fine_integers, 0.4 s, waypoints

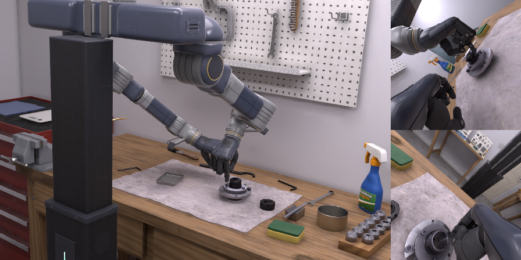R 454 -78 75, 0 0 -100, -100 -8 0, 0, tips 21 44 80, 17 47 124, 6 43 74, -10 40 66, -22 39 60. L 572 21 56, 30 -41 -86, 9 91 -41, 8, tips 17 -31 106, 18 -64 107, 7 -44 74, -10 -40 66, -21 -39 59. Base. Camera -932 -956 677, 78 57 -26, 60 -80 4
45440,-7841,7496,23059,-21331,36,0,2121,4415,8016,1742,4712,12431,599,4336,7443,-1004,3974,6639,-2197,3890,6003,57163,2092,5634,318,27528,-6093,824,1712,-3077,10601,1782,-6413,10735,668,-4388,7438,-963,-3990,6575,-2104,-3909,5944,0,0,0

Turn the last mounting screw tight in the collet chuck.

45527,-7818,6472,23063,-21320,69,0,2119,4424,8007,1722,4774,12535,606,4319,7456,-1002,3974,6630,-2193,3890,5994,57150,2045,5629,321,27532,-6086,842,1717,-3071,10596,1782,-6407,10728,667,-4401,7442,-967,-3982,6569,-2082,-3906,5946,1,-2,1
